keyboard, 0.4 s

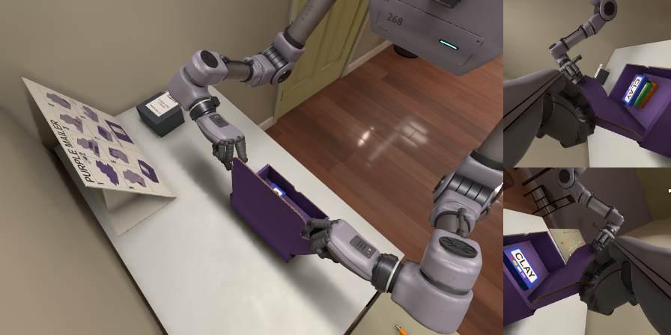R -27 550 339, 8 80 -59, 81 -40 -43, 4, tips 14 40 121, 21 53 121, 5 65 124, -11 40 58, -27 38 54. L 154 550 150, -58 81 10, 40 39 -83, 5, tips 14 -40 121, 21 -53 121, 5 -66 124, -11 -40 58, -27 -38 54. Base. Camera 746, 4 85 52, 100 -4 0

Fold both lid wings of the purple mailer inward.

R> d13 f3 w6 e2 x4 thumb 0 5 -1 index 0 -4 0 middle 0 -3 -1 little 0 0 -1 L> d6 f4 w12 q2 x5 thumb 1 -4 -1 index 0 4 -2 middle 0 3 -1 little 0 0 -1
